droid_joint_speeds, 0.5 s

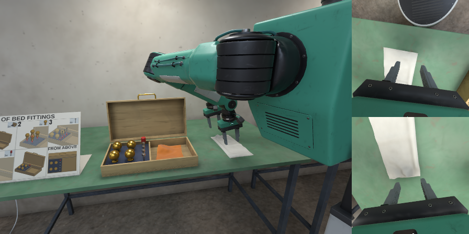R joints 87 16 -114 70 90 -76 65, 677 -127 97, -2 -20 -98, 18 96 -20, 53. L joints 90 10 -118 106 82 -52 82, 442 -67 96, -3 -19 -98, 26 95 -19, 53. Torso joints 720. Base. Camera -212 520 494, 88 -37 -30, -39 -92 -2

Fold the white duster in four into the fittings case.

[0.04, 0.30, 0.04, 0.33, -0.08, 0.17, -0.50, 0.52, 0.09, -0.04, -0.02, -0.04, 0.10, -0.10, -0.61, 0.52, 0.002, 0.000, 0.000, 0.000]
